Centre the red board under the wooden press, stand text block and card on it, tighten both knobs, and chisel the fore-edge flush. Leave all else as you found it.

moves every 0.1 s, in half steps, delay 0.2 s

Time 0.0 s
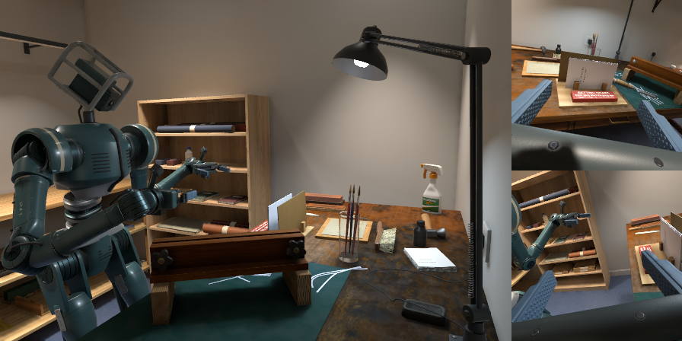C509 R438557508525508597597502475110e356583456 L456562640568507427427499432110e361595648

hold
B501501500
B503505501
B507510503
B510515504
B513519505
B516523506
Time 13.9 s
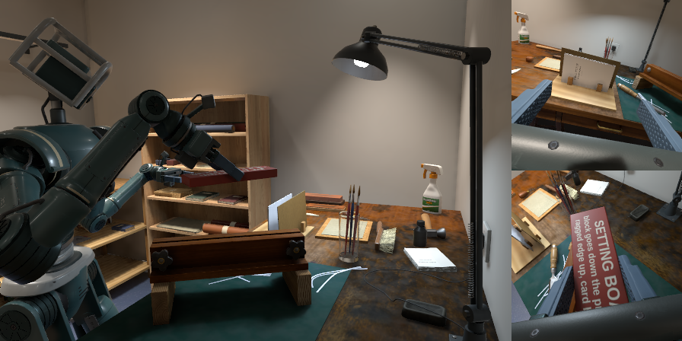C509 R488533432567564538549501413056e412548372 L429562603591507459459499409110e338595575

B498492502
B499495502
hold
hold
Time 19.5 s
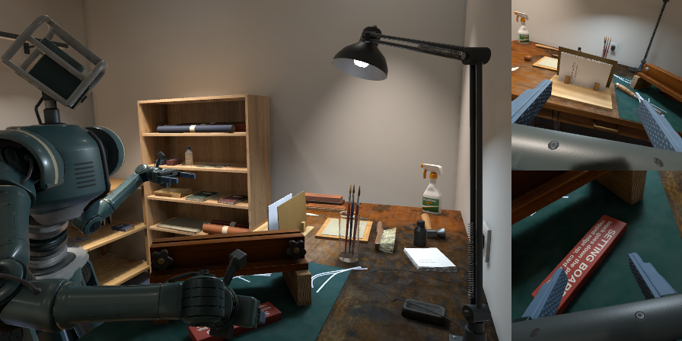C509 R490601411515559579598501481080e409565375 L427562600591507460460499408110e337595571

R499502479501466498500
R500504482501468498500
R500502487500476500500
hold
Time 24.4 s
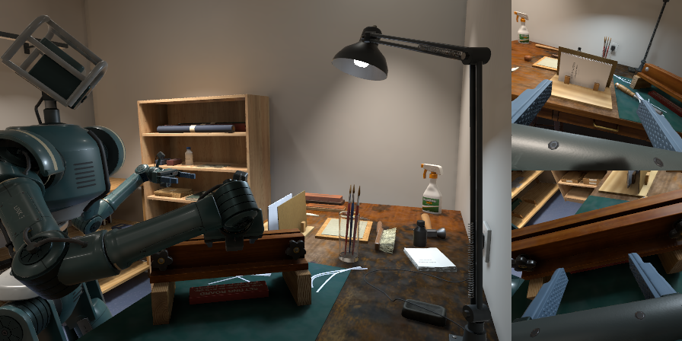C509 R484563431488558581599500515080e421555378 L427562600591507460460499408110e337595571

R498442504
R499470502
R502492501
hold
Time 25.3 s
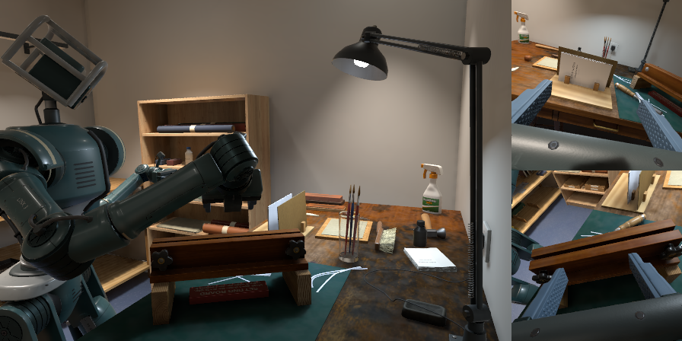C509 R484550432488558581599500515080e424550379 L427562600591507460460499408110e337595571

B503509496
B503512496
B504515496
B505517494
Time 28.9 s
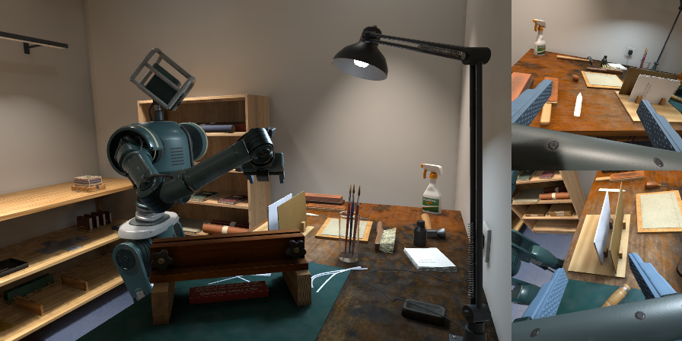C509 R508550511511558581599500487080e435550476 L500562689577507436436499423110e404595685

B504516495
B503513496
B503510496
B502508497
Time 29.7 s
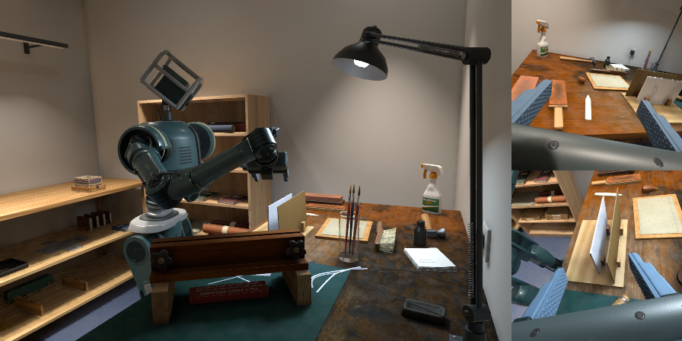C509 R510550516512558581599500485080e437550484 L506562694575507435435498424110e411595693

hold
hold
R501506521497506501460
R501516541495512502460
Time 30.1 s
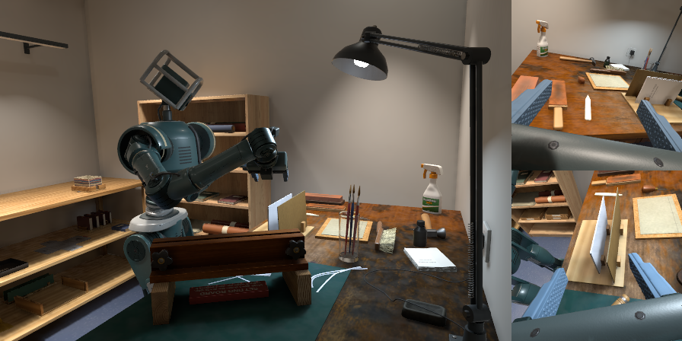C509 R510550517513558581599500484080e437550484 L506562694575507435435499424110e411595693

R502524562491520504460
R501528577488526505460
R501532586488526505466
R502530584489526503500
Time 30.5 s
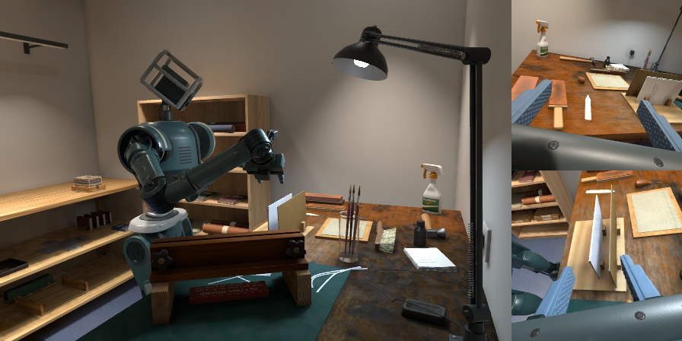C509 R511555529522563574596501471051e432553483 L506562694575507435435499424110e411595693

R502524566492522503500
R500516545495514502500
R500508522497506501500
hold
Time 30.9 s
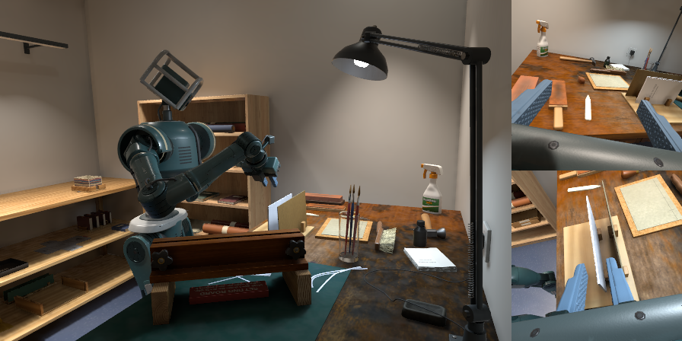C509 R511560544531569565590500456026e431556484 L506562694575507435435499424110e411595693

hold
hold
hold
R511512523
R521524547499500502500
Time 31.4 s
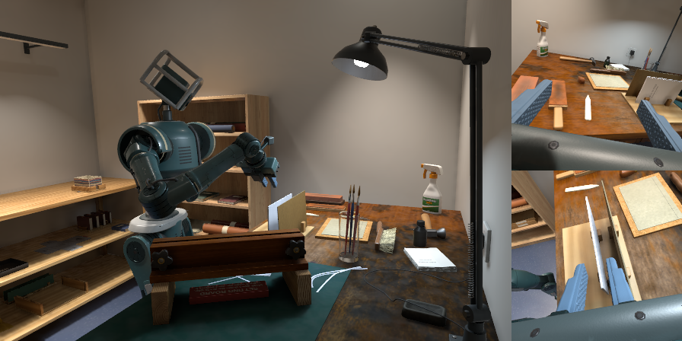C509 R511560545532569565590500456026e431556484 L506562694575507435435499424110e411595693

R530534569
R537540582
R536550584502500501500
R532556577
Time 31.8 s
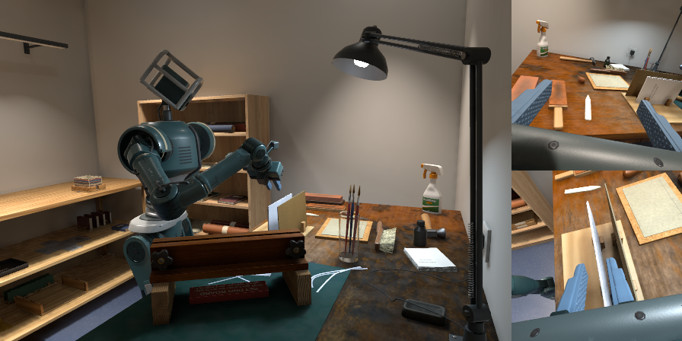C509 R517567559531570565590501456026e440560491 L506562694575507435435499424110e411595693

R524558555
R515550532
R506530514
hold
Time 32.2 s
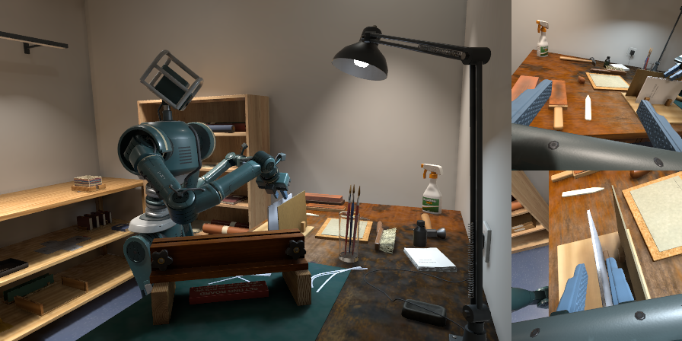C509 R522579571531569565590502456026e445566498 L506562694575507435435499424110e411595693

hold
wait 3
R501498498
hold
hold
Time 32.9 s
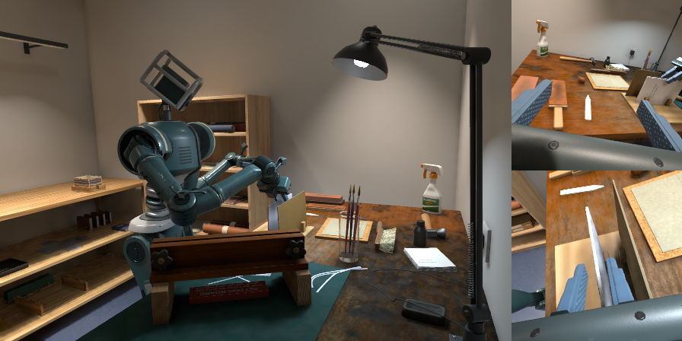C509 R523581572531569565590502456026e445566499 L506562694575507435435499424110e411595693

hold
R500500500500500500474
hold
hold
hold
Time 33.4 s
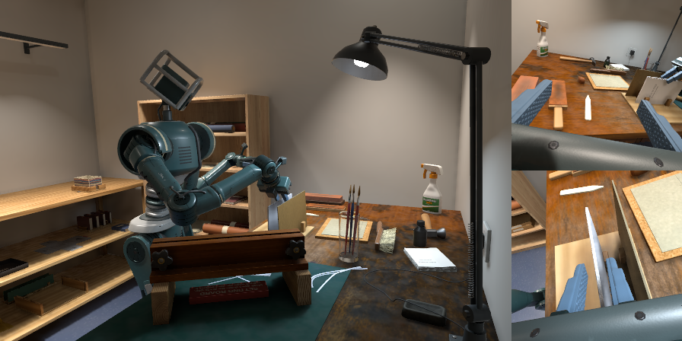C509 R523580572531569565590502456013e445566499 L506562694575507435435499424110e411595693

hold
hold
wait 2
R498470499
R497440496
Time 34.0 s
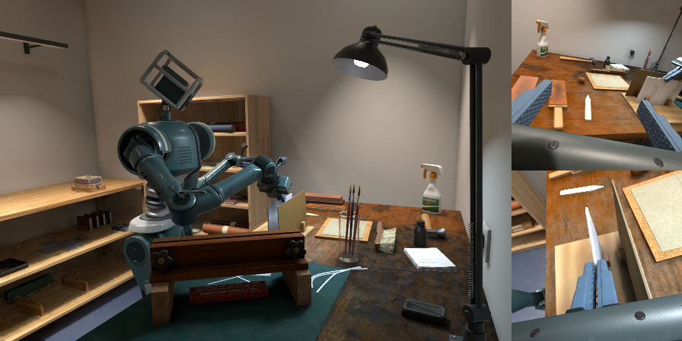C509 R523580572531569565590502456004e445566499 L506562694575507435435499424110e411595693

R492416485500502500500
R483408467500506500500
R473414443500510500500
R466428426500514500500
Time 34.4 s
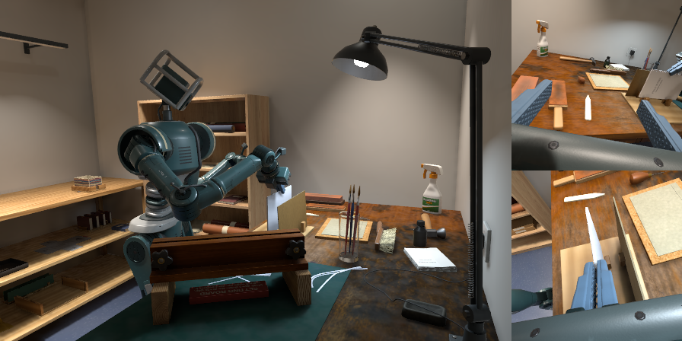C509 R521567569532569565589502454004e447559495 L506562694575507435435499424110e411595693

R462440416500516500500
R460446412500516500500
R461452410500516500500
R462456407500518500500
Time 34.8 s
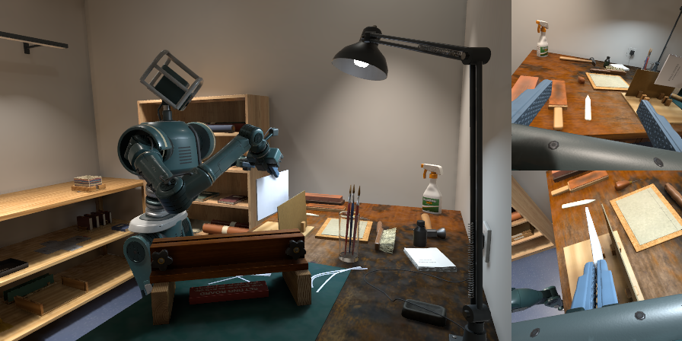C509 R514551552539569561583502445004e437552485 L506562694575507435435499424110e411595693

R464462403499522502500
R466466400499524502500
R467470398499526502500
R469474394499526502500
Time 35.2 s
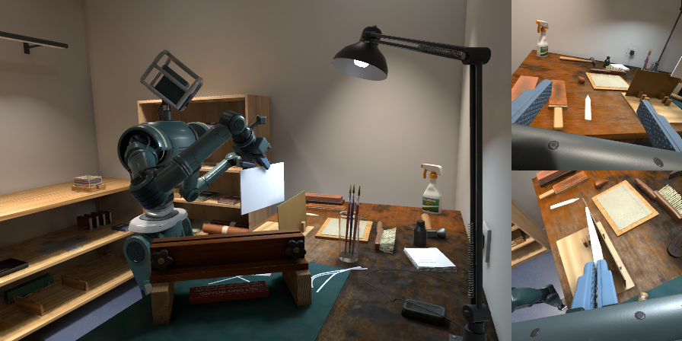C509 R505541529548570553572502431004e421546476 L506562694575507435435499424110e411595693

R471480393497528501500
R472486392496530503500
R472488392498532504500
R474490388498532504500
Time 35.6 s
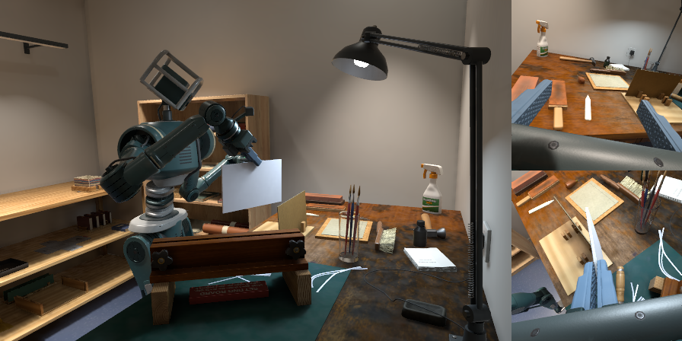C509 R499537508557571542558502419004e405539472 L506562694575507435435499424110e411595693

R474494388496532503500
R474494388496532503500
R471494389498534504500
R473498394499532502500
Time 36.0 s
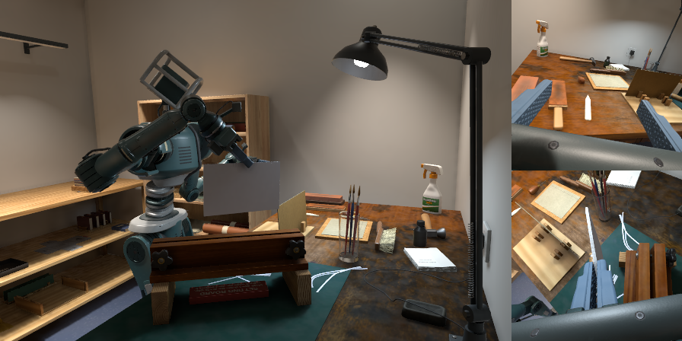C509 R492535480564573524534501406004e393532472 L506562694575507435435499424110e411595693

R480514420497524501500
R487528451497514501500
R493522478499506502500
hold
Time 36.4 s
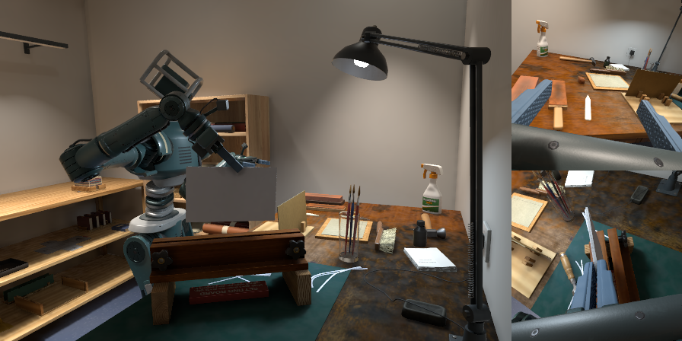C509 R488536463566574512517500401004e384526473 L506562694575507435435499424110e411595693

hold
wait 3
R501500503
hold
hold
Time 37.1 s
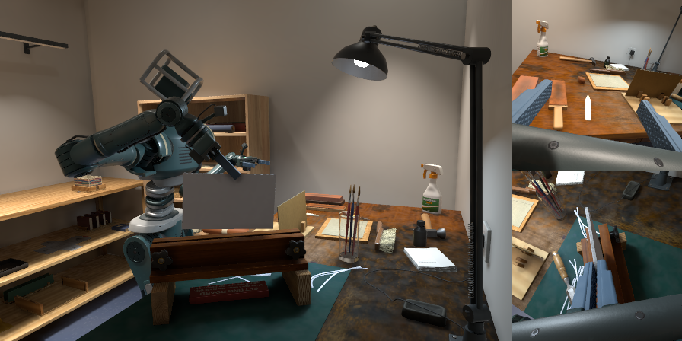C509 R488538462566574511516500401004e384525473 L506562694575507435435499424110e411595693

hold
R497510501500502500500
R495518502
R493520501
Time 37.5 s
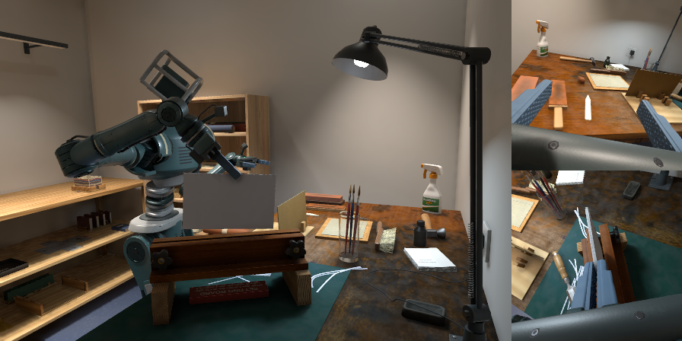C509 R487540462566574510515500401004e383524473 L506562694575507435435499424110e411595693

R496520500
R496520500502500496500
R491518500502500492500
R489516499502500492500
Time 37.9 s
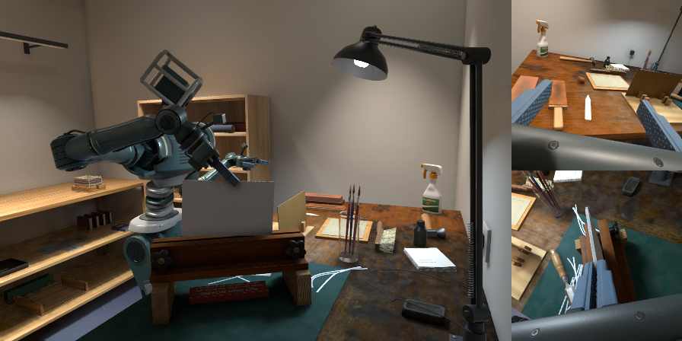C509 R486544462568573511515501401004e379520475 L506562694575507435435499424110e411595693

R489512499502500492500
R494508499
hold
R498500499
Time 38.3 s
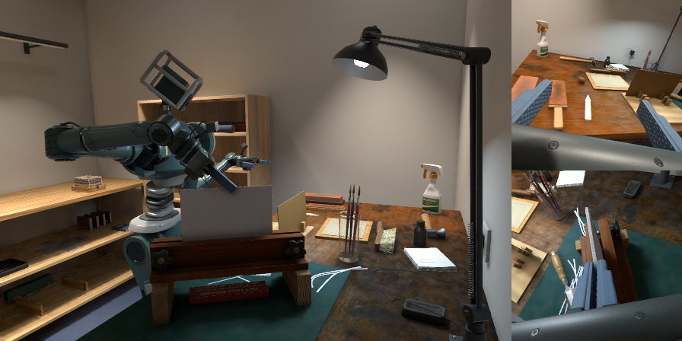C509 R485547462571569511515501401004e374515477 L506562694575507435435499424110e411595693

hold
R500504500
R499524502
R499550502
R499568502
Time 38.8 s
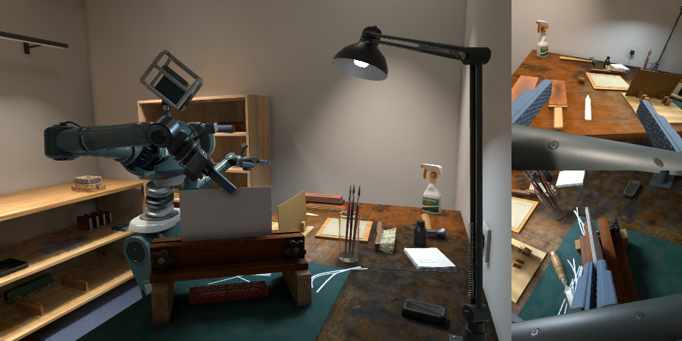C509 R484551462571570511515501401004e374515477 L506562694575507435435499424110e411595693

R501578503
R499580502
R499576502
R499558502
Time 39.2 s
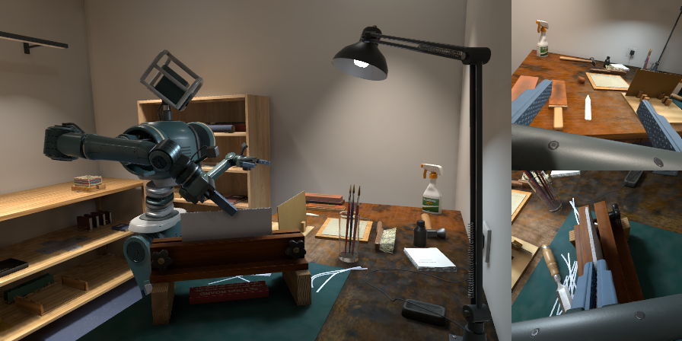C509 R484566462571569511515501401004e374516477 L506562694575507435435499424110e411595693

R499536502
R499516502
R499504502500500500500
hold
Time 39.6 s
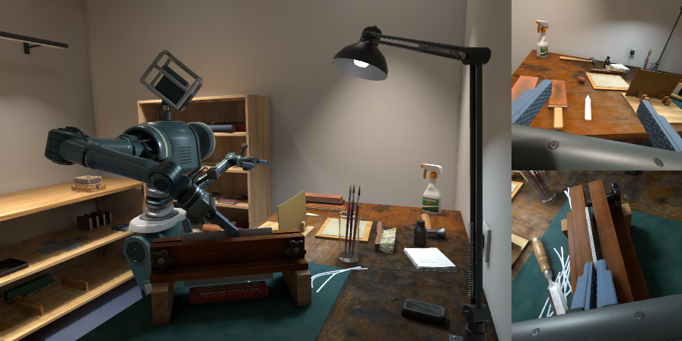C509 R484575462571569511515501401004e376517476 L506562694575507435435499424110e411595693

hold
R499498502500500500522
hold
hold
hold
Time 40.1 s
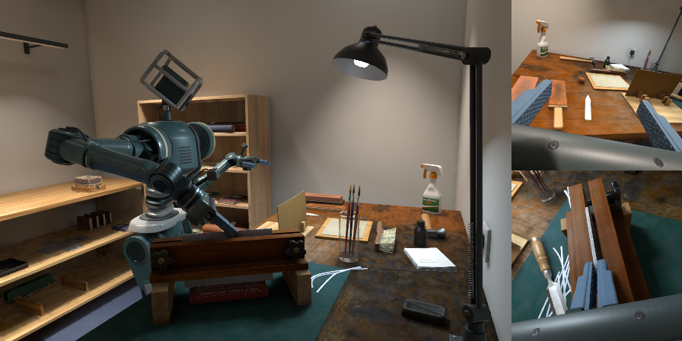C509 R484575463571569511514501401017e375517476 L506562694575507435435499424110e411595693

R501496498
R501472498
R503446504500498500500
R510426521500492500500
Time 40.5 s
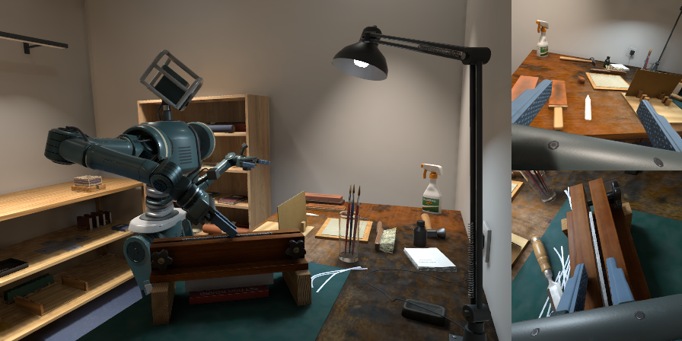C509 R484572462571569511515501401026e375517476 L506562694575507435435499424110e411595693

R519422541498486499500
R532448568498476499500
R543480592498468499500
R549496602498464499500
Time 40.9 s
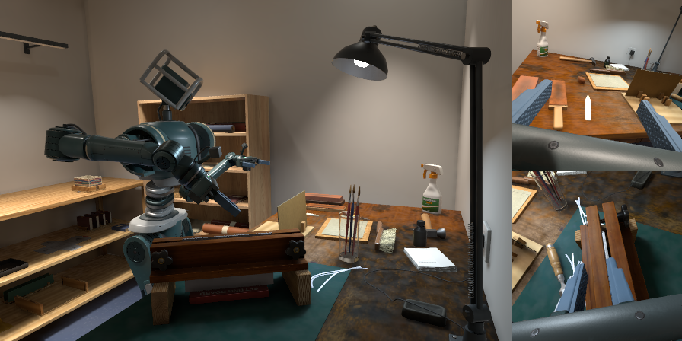C509 R487558469570569516522500403026e377518476 L506562694575507435435499424110e411595693

R549500602499464497500
R549500602499464497500
R546500602498464499500
R547500601498464499500
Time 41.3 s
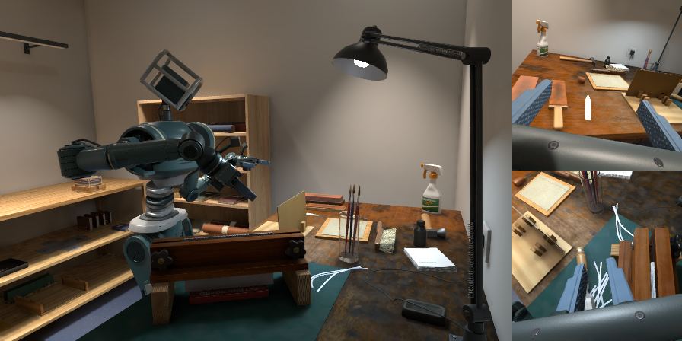C509 R498557491564569534548499412026e391533472 L506562694575507435435499424110e411595693

R546500600499464497500
R546500600499464497500
R546500600498464499500
R546500600498464499500
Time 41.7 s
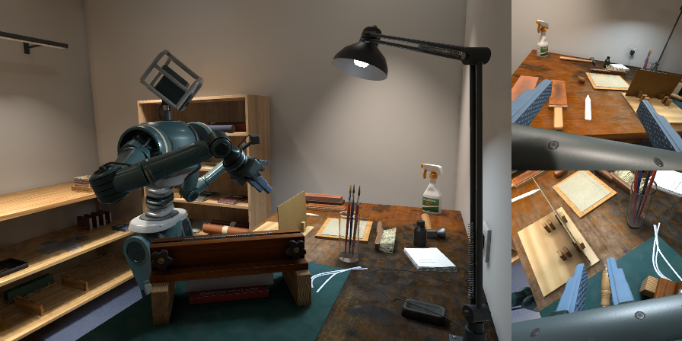C509 R509557516552569551572497431026e412546475 L506562694575507435435499424110e411595693

R543500596498464499500
R534500578498472499500
R524500555499480497500
R510500528
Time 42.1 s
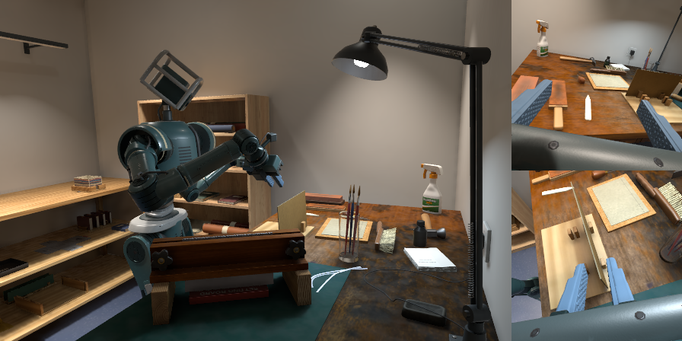C509 R518557535538569561587496450026e433551482 L506562694575507435435499424110e411595693

R503500508500498500500
hold
hold
hold
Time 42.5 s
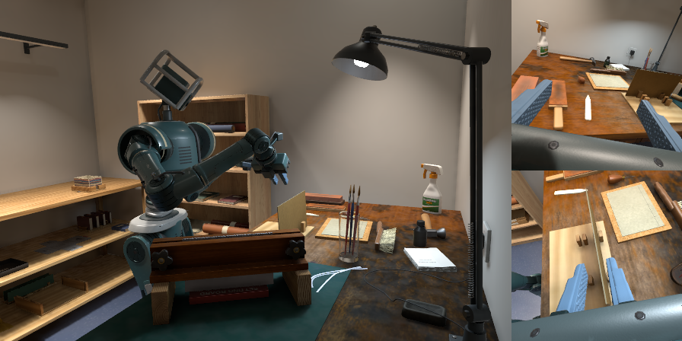C509 R520557540535570563590495456026e436551484 L506562694575507435435499424110e411595693

hold
R499500497
R500500496
hold
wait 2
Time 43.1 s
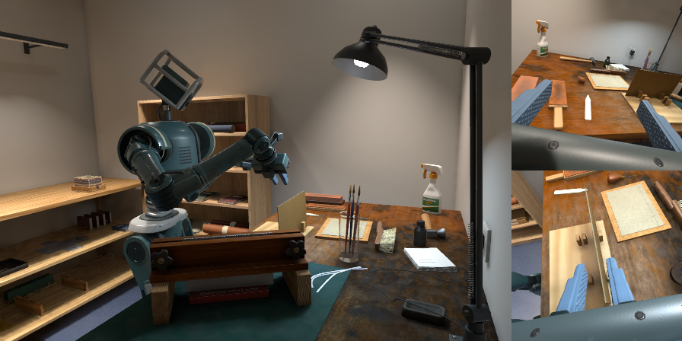C509 R520557539535569563590495456026e436551484 L506562694575507435435499424110e411595693

R511510523
R523524548
R536534570
R541540582
R540550584
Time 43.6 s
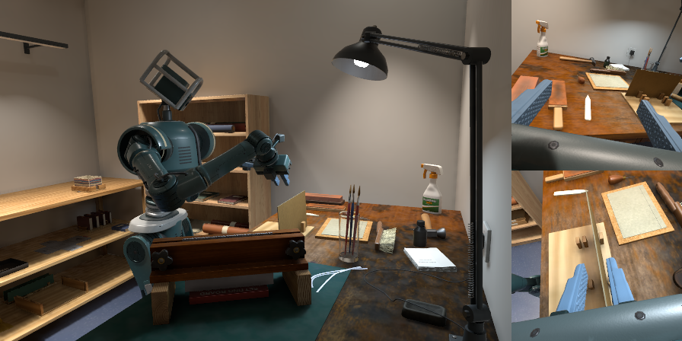C509 R524562549535570563590495456026e441553488 L506562694575507435435499424110e411595693

R538556575
R528556555
R517550533
R507530513
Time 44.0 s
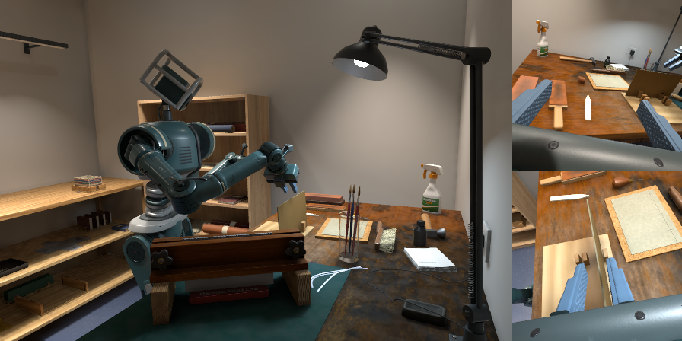C509 R532572564535570563590495456026e450558497 L506562694575507435435499424110e411595693

R501510503
hold
R500500500
R500500500500500500474
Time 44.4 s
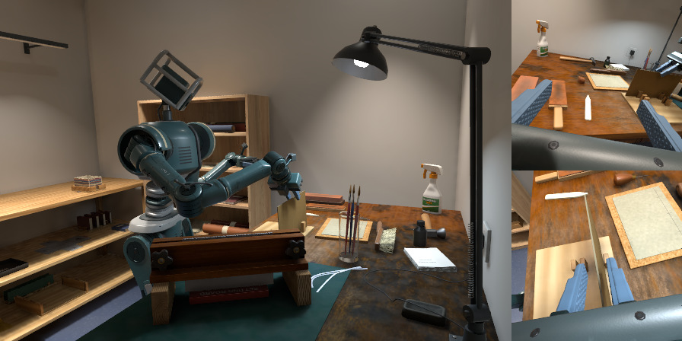C509 R533578566535570563590495456026e450560499 L506562694575507435435499424110e411595693

hold
hold
hold
hold
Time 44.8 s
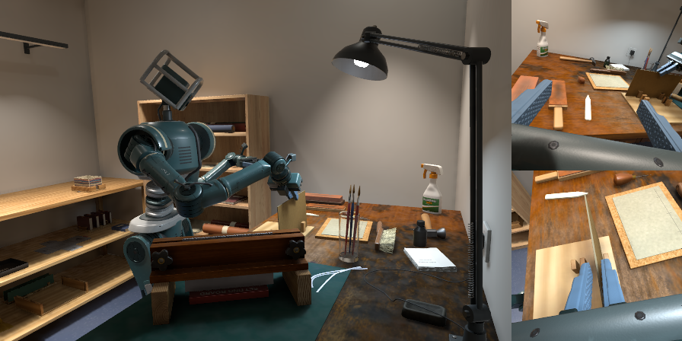C509 R533578567535570563590495456004e450560499 L506562694575507435435499424110e411595693

hold
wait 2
R500472500
R499442497
R494420486500502500500
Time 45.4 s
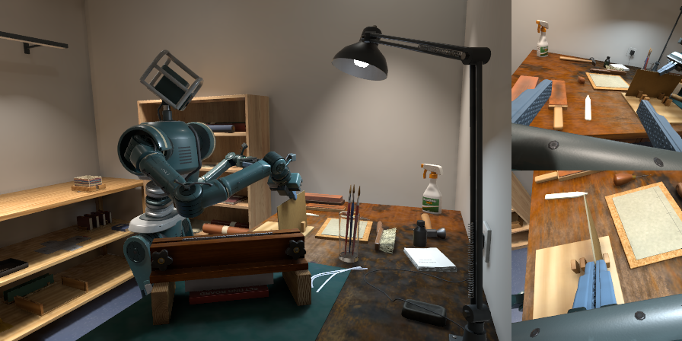C509 R533575566535569563590495456002e450559499 L506562694575507435435499424110e411595693

R486410470500506500500
R475416449500510500500
R468430432500512500500
R464442421502514501500
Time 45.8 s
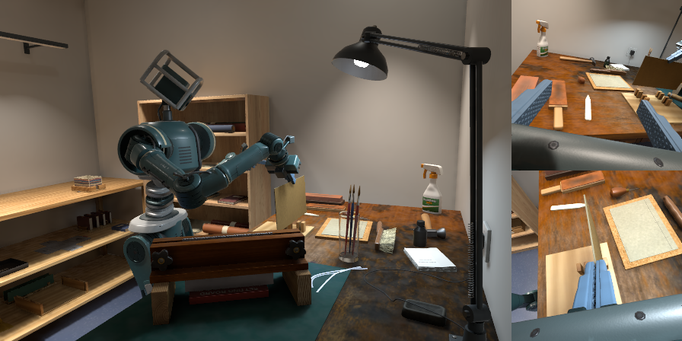C509 R530557560538570561587495452002e450551494 L506562694575507435435499424110e411595693

R462448416502516501500
R461452413500516500500
R462454411499518502500
R465458410498520504500
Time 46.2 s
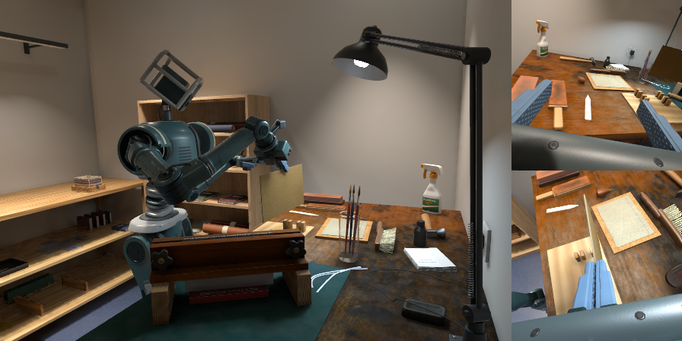C509 R521544539546569556580495440002e439546484 L506562694575507435435499424110e411595693

R464462408498522504500
R466466404497526505500
R467470402499526506500
R470472400498528508500
